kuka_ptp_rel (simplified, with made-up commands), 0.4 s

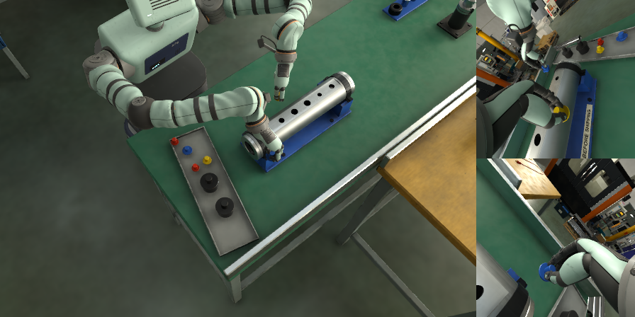R joints 126 35 -79 60 -131 91 -152, 717 -12 146, 1 0 -100, 100 1 1, 7, tips 12 28 104, 18 49 106, 4 47 105. L joints 103 72 -49 104 121 -90 42, 579 147 156, 0 0 -100, -71 70 0, 8, tips 13 -29 104, 17 -49 105, 4 -50 105. Torso joints 88. Base. Camera 1072 -430 1178, -35 29 -89, 66 75 -2

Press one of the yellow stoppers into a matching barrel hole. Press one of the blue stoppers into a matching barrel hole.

R: PTP_REL {A1 4.50, A2 -9.30, A3 0.52, A4 -4.94, A5 2.66, A6 0.55, A7 -1.54}
R: GRIP(0.0)
L: PTP_REL {A1 -3.58, A2 4.18, A3 3.26, A4 -12.79, A5 6.55, A6 -3.07, A7 -15.51}
L: GRIP(0.0)
